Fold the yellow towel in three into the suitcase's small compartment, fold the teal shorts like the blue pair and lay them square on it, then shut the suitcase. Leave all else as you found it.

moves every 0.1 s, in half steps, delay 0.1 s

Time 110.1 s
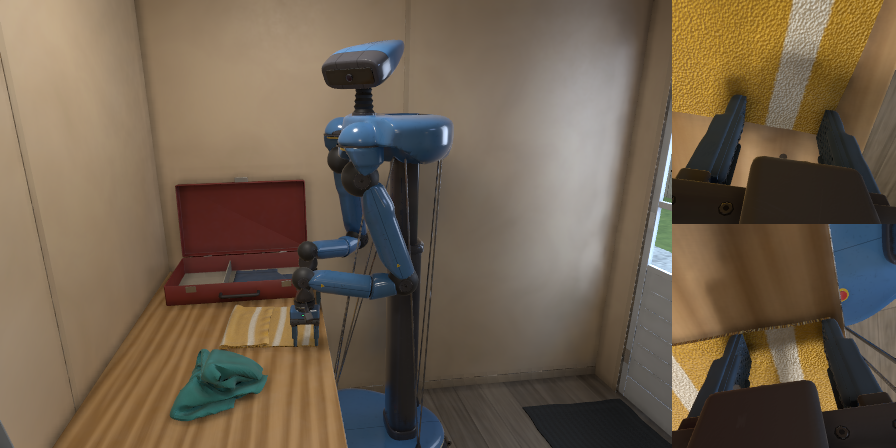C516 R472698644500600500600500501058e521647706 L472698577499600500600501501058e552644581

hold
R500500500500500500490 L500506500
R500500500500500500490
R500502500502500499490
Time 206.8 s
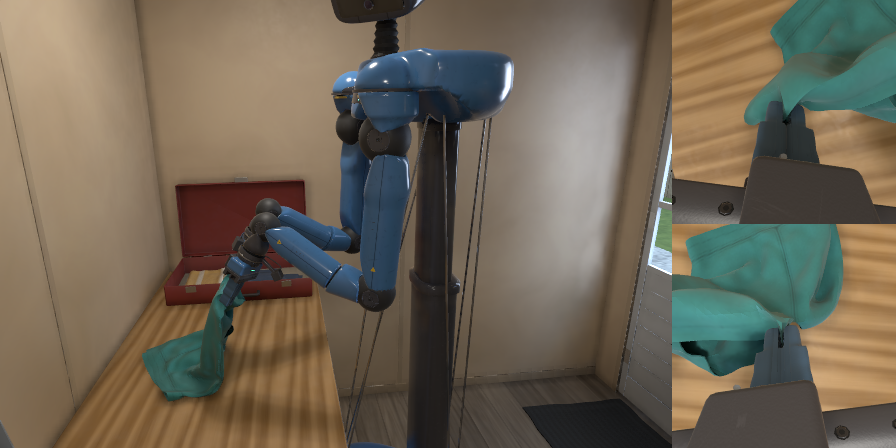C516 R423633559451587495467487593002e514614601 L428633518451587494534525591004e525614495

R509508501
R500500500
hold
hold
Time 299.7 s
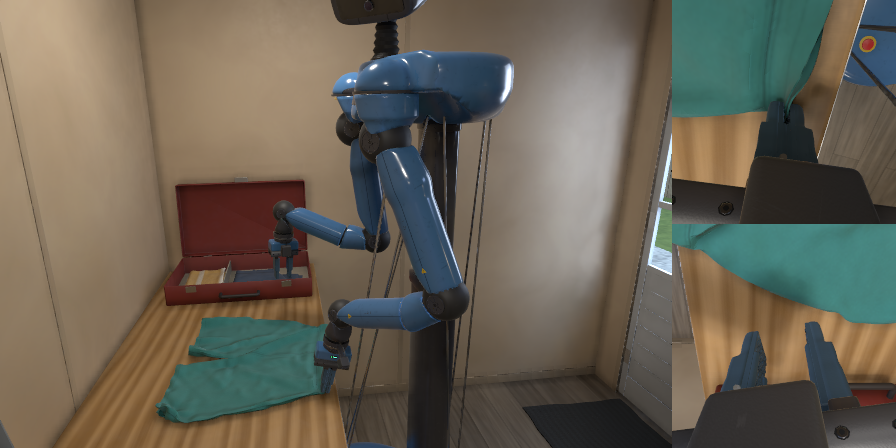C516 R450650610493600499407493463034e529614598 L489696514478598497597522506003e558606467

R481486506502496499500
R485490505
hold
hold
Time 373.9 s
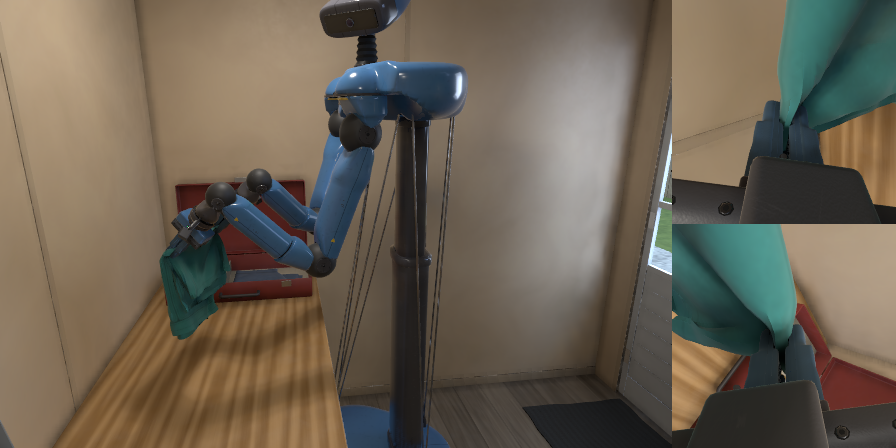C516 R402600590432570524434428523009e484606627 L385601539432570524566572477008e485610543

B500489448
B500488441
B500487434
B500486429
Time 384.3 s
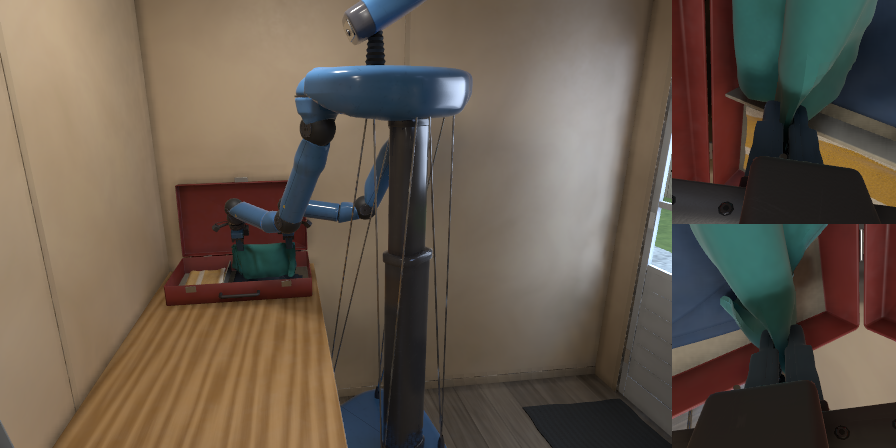C516 R447659715496590543492457590008e529608683 L394659710496590543508543410008e456606632

R505516477491500499500 L505518477492500501500
R506522473491500499500 L508522472491500499500
R506526468491500499500 L506526468489500499500
R506526467489502499500 L506528467489500499500
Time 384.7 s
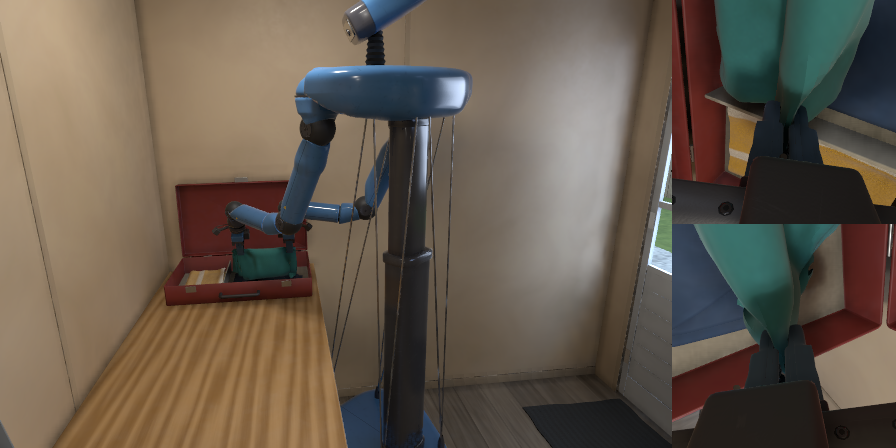C516 R448664710497593537491463592008e529608682 L395664705497593537509537408008e458607630

R506528467489500499500 L506528467489500499500
R506528467489500499500 L506528467489500497500
R508528466487500500500 L506528467487500498500
R506528467487500500500 L506528467487500498500
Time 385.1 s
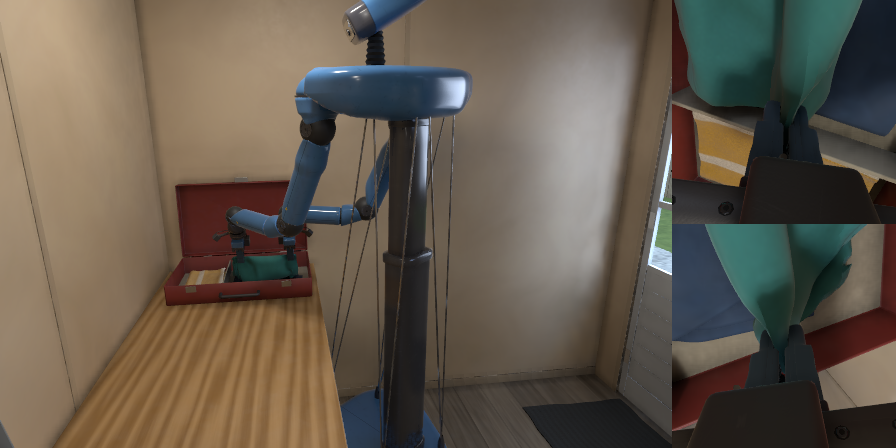C516 R449670702498596529491470595008e530609681 L396670697498596529509529405008e459608629

R506528467485500499500 L506528467485500499500
R505528465485500499500 L506528467485500499500
R505528465485500499500 L504528467485500501500
R504528467485500499500 L503528465485500501500
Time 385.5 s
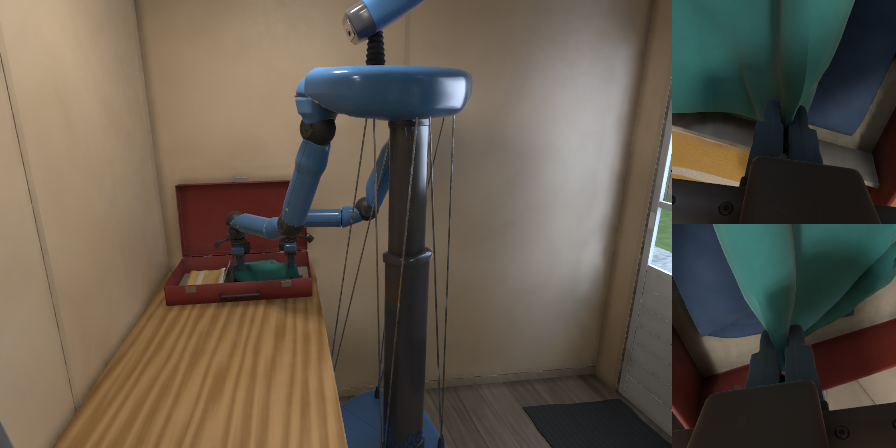C516 R450677695499598519491481598008e530609681 L397677690499598519509519402008e459608628

R504528467485500501500 L504528467485500499500
R503528465485500501500 L504528467485500499500
R504528467487500498500 L504528467487500498500
R503524472487500498500 L503524472487500498500
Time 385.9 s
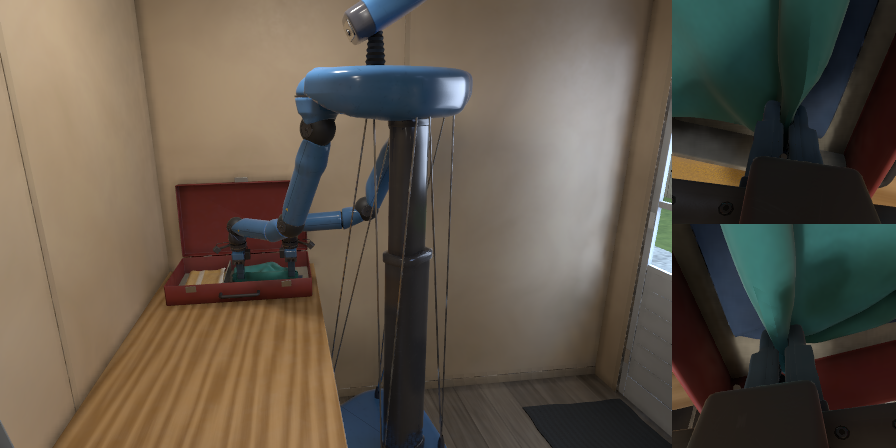C516 R451684687499600508491492599008e529608681 L398684683499600508509508401008e459608628

R503520476489500499500 L501520477489500499500
R501516483492500501500 L501516483492500501500
R500510487494500500500 L502510487494500500500
L502504493
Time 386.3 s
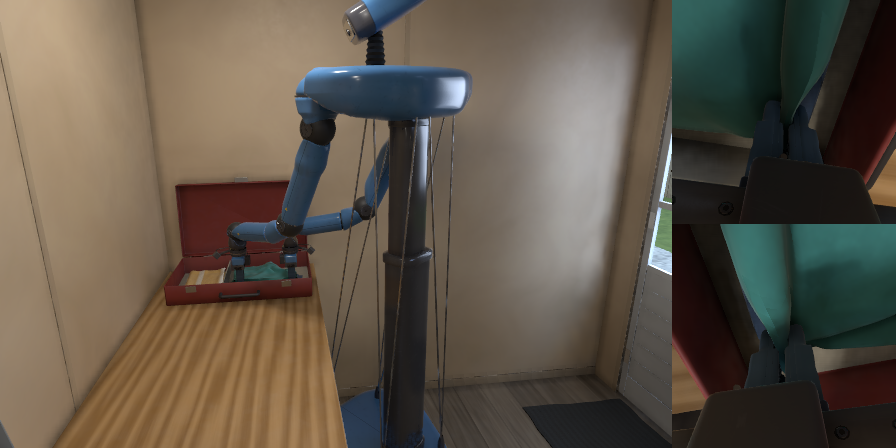C516 R451688683500600501491499600008e528608681 L398688678500600501509501400008e458608629

R501500497
hold
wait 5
R500504500 L501504497
R499508498 L501508497
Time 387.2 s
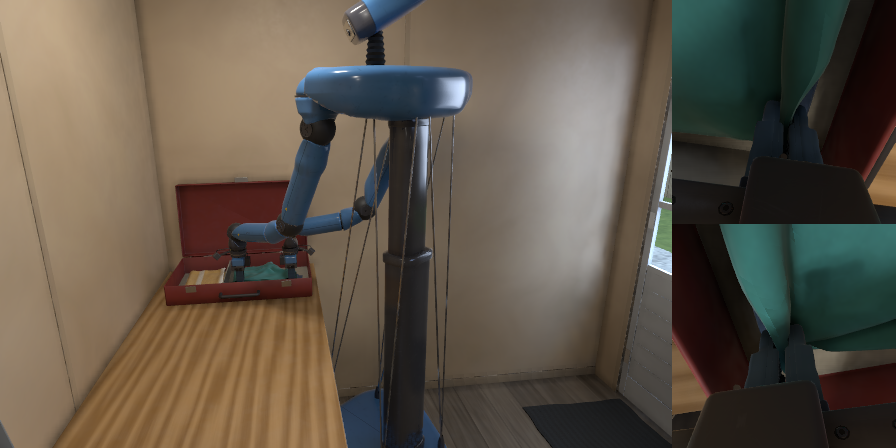C516 R451688682500600500491500600008e528608681 L399688677500600501509501400008e458608629

R499508498498498501500 L501510497
R501508497 L499510498497500499500
R502506499
hold
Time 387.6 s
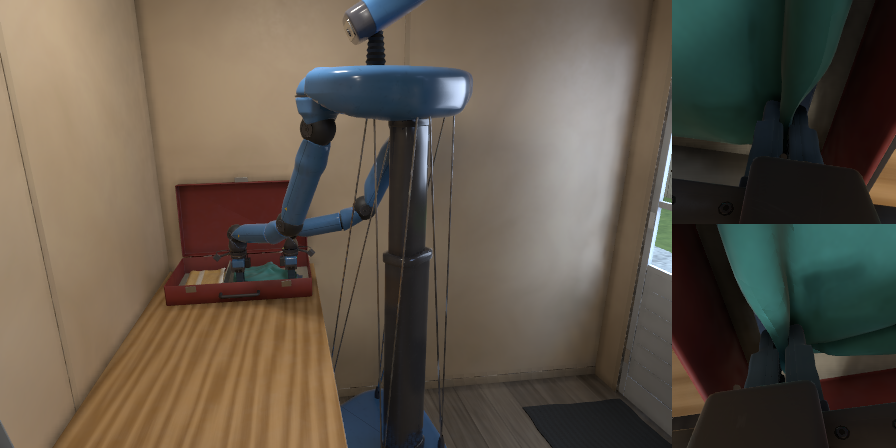C516 R452690682500600500491500600009e528608681 L399690677500600500509500400008e457607629

hold
hold
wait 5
L500500500
hold
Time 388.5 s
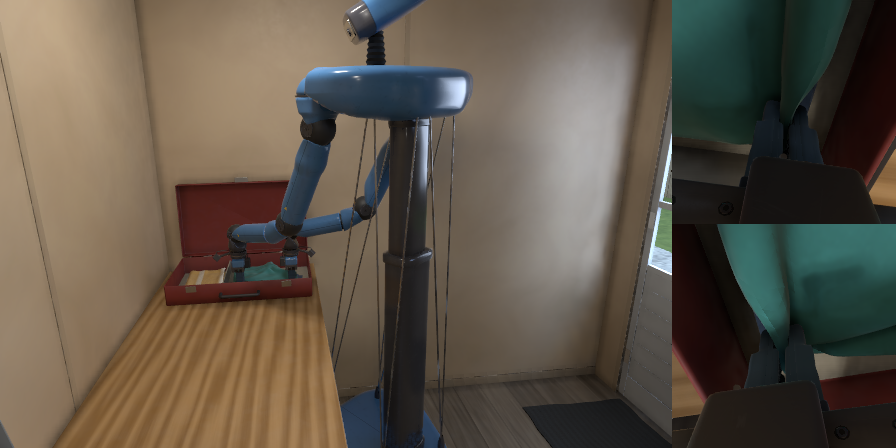C516 R452690682500600500491500600009e528608681 L399690677500600500509500400008e458607629

hold
R500502500
L500500500
hold
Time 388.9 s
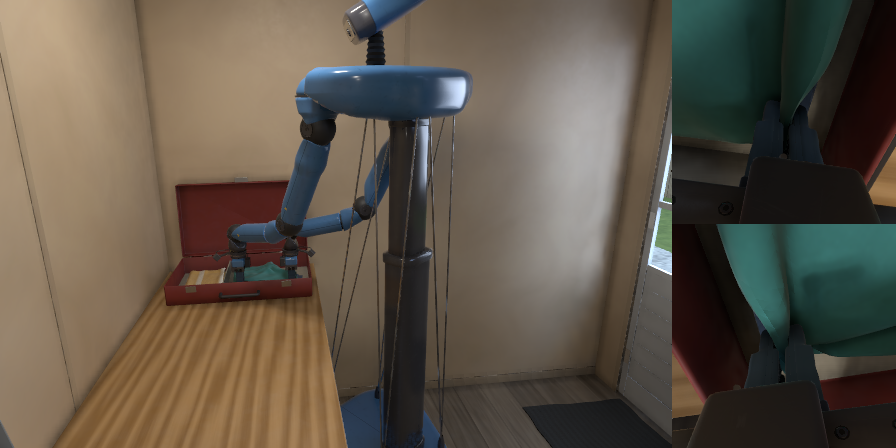C516 R452690682500600500491500600009e528608681 L399689677500600500509500400008e458607629

hold
hold
R500502500500500500523 L500502500500500500524
hold
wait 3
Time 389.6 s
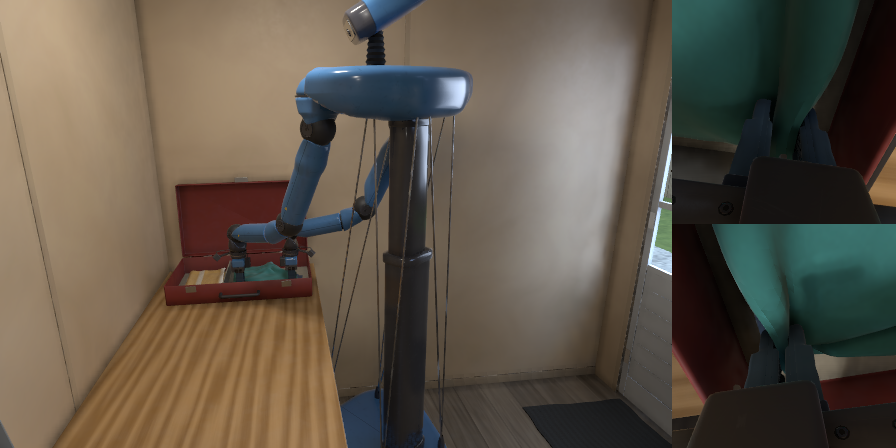C516 R451690682500600500491500600009e528608681 L399690677500600500509500400032e458608629

hold
hold
hold
hold
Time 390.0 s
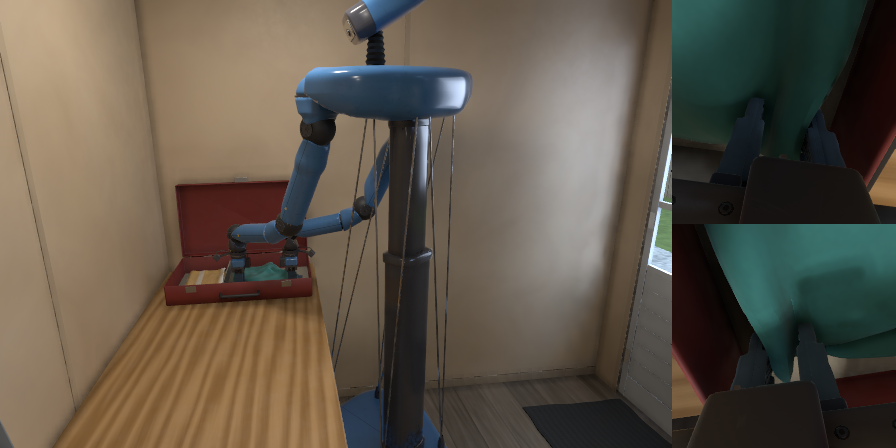C516 R452690682500600500491500600031e528608681 L399690677500600500509500400032e458608629

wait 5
R500498500 L500498500
R500488500 L499490498
R500474500 L501480497
R500458500 L502464499
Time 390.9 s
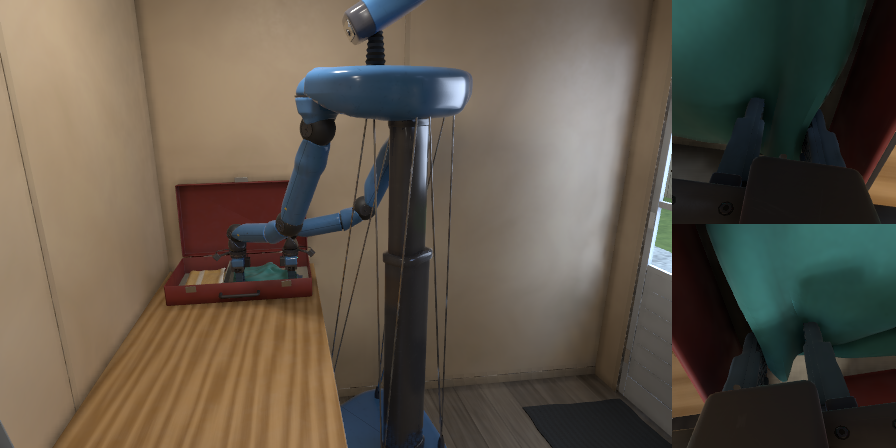C516 R451688682500600499491500600032e529608681 L398688677500600500509500400032e458608628

R500444500502500499500 L500446500501502502500
R500438500 L500438500503502501500
R501438502506502498500 L501438502504500501500
R501438508513502500500 L498438507511500501500
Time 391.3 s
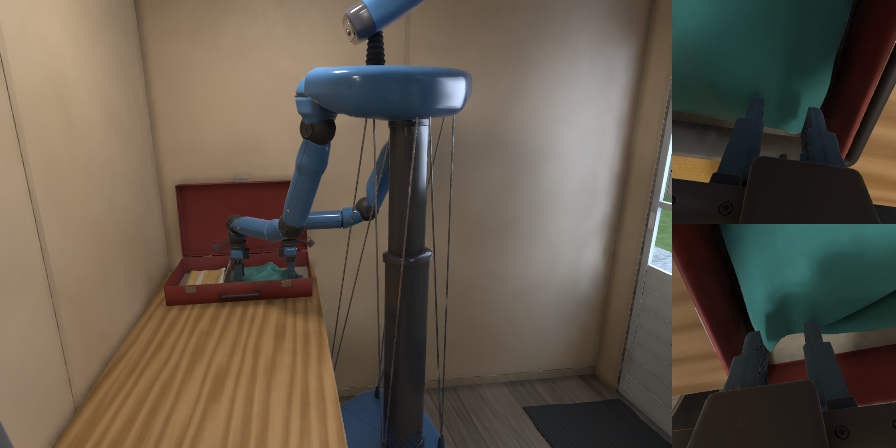C516 R451676682500600501491499600032e531609680 L399676677499600501509501400032e461609626

R502438512519500500500 L493438511517500501500
R505438515521498501500 L492438513521500501500
R506438519521500501500 L489438518521500501500
R509440522521500501500 L488440521521500501500
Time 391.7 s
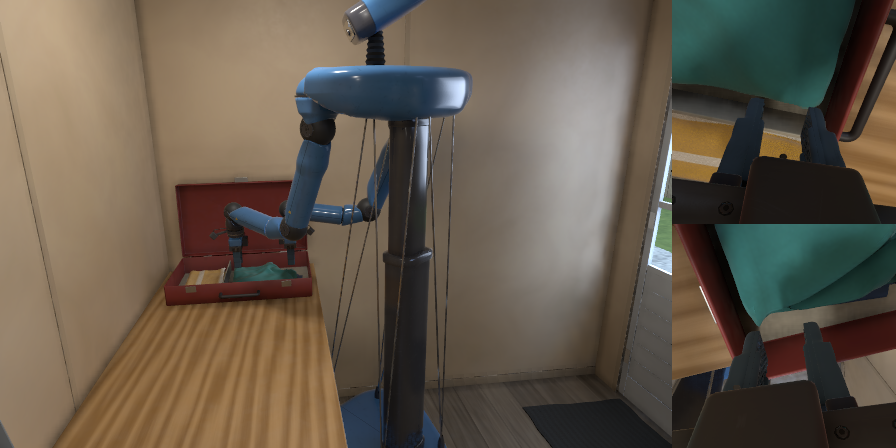C516 R452662685499599515491485598032e533610679 L397662680498599515509515402032e462610623

R510444524520500502500 L487444523520500502500
R509456520515500501500 L489456518515500501500
R507470515510500499500 L492470513511500501500
R502486508506500498500 L496486508
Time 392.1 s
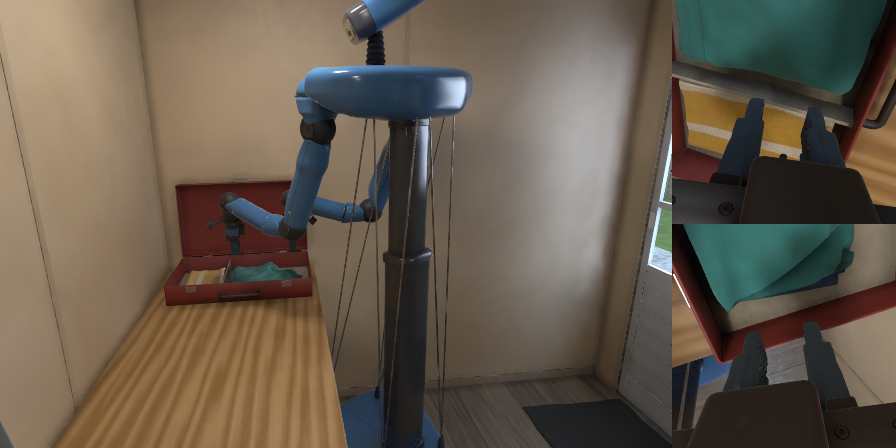C516 R454651690498596528491472596032e534610678 L395651684497596528508528404032e461610623

L499496503
R500500500
hold
R502498499 L500498500500500500540
